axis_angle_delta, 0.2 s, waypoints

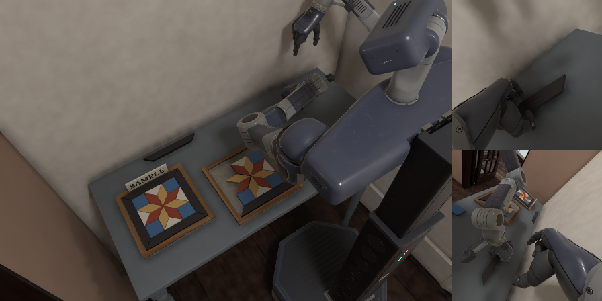R 534 -171 273, 0 0 -100, -4 100 0, 53, tips 15 0 124, 15 93 126, 6 43 74, -10 40 66, -22 39 60. L 513 -127 15, 0 0 -100, -100 0 0, 13, tips 17 -27 107, 17 -67 108, 6 -45 64, -10 -42 58, -22 -41 52. Base. Camera -273 571 1133, 54 -25 -81, -51 -86 -8

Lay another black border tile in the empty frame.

right position: 0.0 0.1 0.0; gripper: 5.3; thumb: 0.1 0.0 0.0; middle: 0.0 0.0 -0.1; ring: 0.0 0.0 0.0; little: 0.0 0.0 0.0
left position: -0.1 0.1 0.6; rotation: -0.94 0.16 -0.30 0.5; gripper: 0.0; thumb: 0.0 -0.7 -0.3; index: 0.1 0.7 -0.3; middle: 0.0 0.0 0.0; ring: -0.1 -0.1 -0.1; little: 0.0 0.0 0.0
base: 0.0 0.0 0.0
